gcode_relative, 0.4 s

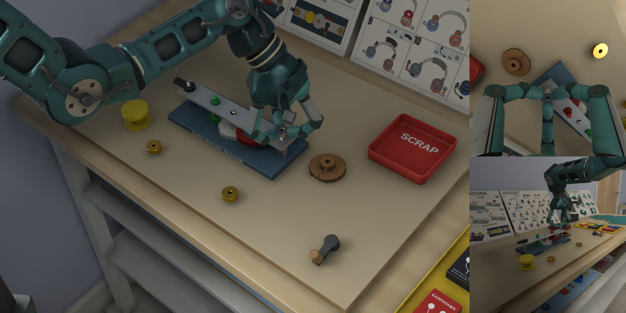R 369 -344 78, 0 -1 -100, 25 97 -1, 17, tips 0 -18 136, 15 8 136, -14 8 136. Base. Camera -441 -454 894, 67 16 -72, 13 -99 -9

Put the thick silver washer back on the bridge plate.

G91 G1 X0.0 Y-0.1 Z-2.2 A0.0 B0.0 C0.0 S2.2
